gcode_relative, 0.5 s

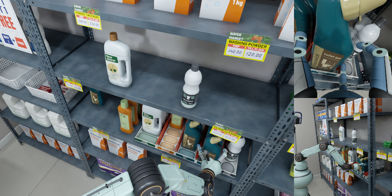R 644 -458 112, 96 -12 -26, -13 -99 0, 112, tips 0 -97 139, 40 24 147, -41 25 146. Base. Camera -40 -375 1071, 66 30 -69, 41 -91 0

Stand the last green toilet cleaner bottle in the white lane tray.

G91 G1 X-24.7 Y0.2 Z-0.3 A0.0 B0.0 C0.0 S111.8
